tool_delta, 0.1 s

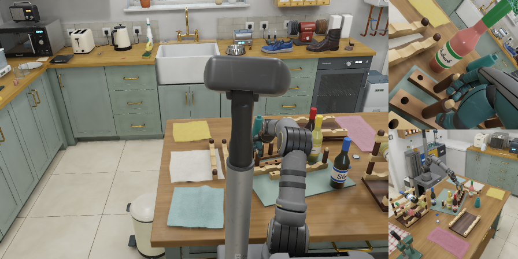R 253 813 1160, 0 100 0, -8 0 100, 32, tips 13 17 104, 20 62 106, 5 61 105. Base. Camera 908, -2 51 86, 100 4 0

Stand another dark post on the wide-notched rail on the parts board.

R500500523500500500501t500500500i500500500m500500500 B500500500
